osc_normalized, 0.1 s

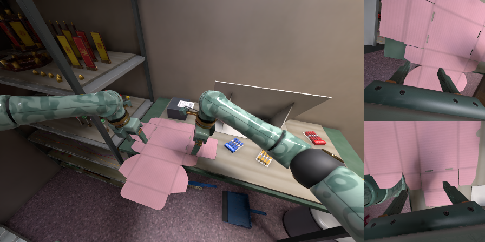R 512 24 97, 0 18 -98, 100 2 0, 91. L 481 273 95, 12 -18 -98, -10 -98 17, 70. Base. Head 11 43. Camera 160 16 547, 71 14 -69, 19 -98 0

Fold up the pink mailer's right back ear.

[0.035, 0.117, -0.057, 0.009, 0.009, -0.059, -0.65, 0.045, 0.055, -0.045, -0.017, -0.009, -0.007, -0.27, 0.000, 0.000, 0.000, 0.000, 0.000]
